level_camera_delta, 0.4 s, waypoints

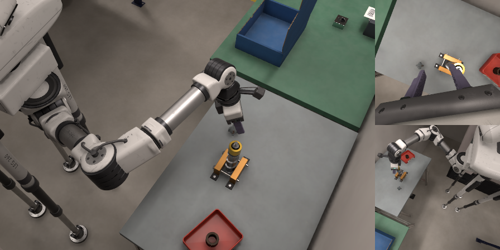R 153 896 567, 33 94 -5, 5 -7 -100, 56. Base. Camera 1932, 0 85 53, 100 0 0

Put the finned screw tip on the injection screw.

R513595585495453533500 B500500500
